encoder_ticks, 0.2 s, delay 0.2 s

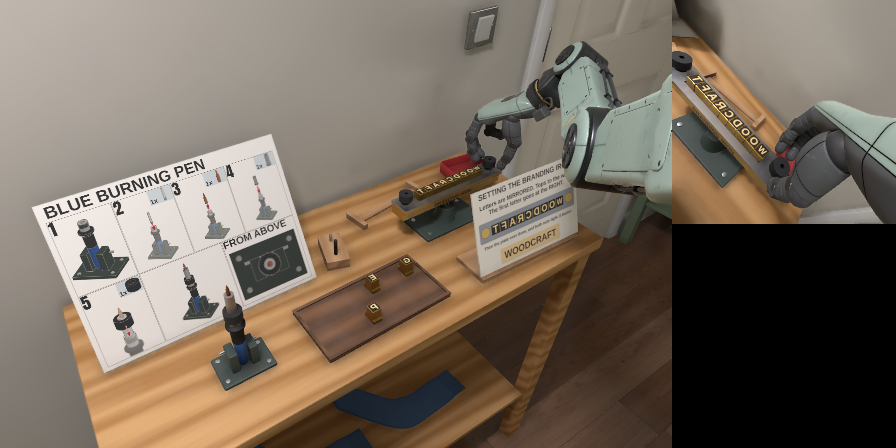R joints 31 50 42 34 -75 -66, 758 -267 944, 0 0 -100, 85 53 0, 37, tips 19 28 149, 31 84 150, 8 84 150, -13 48 80. Torso joints 716. Base. Camera -63 294 1532, 75 -19 -63, -26 -96 -2
2399,2619,2523,2431,1192,1292,37,19,28,149,31,84,150,8,84,150,-13,48,80,716,0,0,2048

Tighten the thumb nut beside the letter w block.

2399,2620,2512,2432,1199,1286,19,20,37,149,31,74,150,8,75,150,-13,49,79,716,0,0,2048
